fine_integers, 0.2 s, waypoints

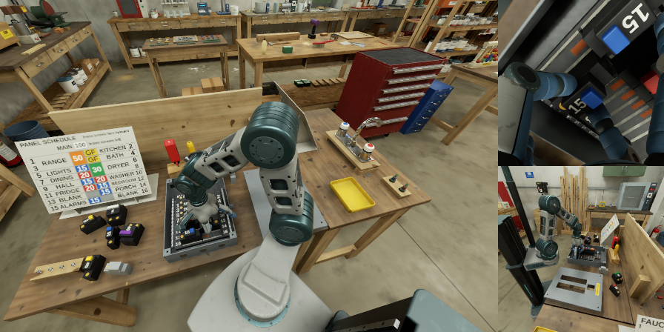R 361 -18 83, 0 -5 -100, 88 -47 2, 18, tips 0 -19 156, 97 0 156, 0 18 156, -97 0 156. Base. Head -43 46. Camera -1 108 749, 51 -48 -72, -68 -73 0
36132,-1761,8306,26582,15958,-327,1822,0,-1873,15558,9724,0,15601,0,1848,15617,-9747,0,15610,0,0,0,-7506,7987

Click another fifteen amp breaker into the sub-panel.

36129,-1764,7401,26583,15971,-337,254,0,527,14158,9824,0,15501,0,-1952,12817,-9847,0,15510,-8,0,1,-7492,7991
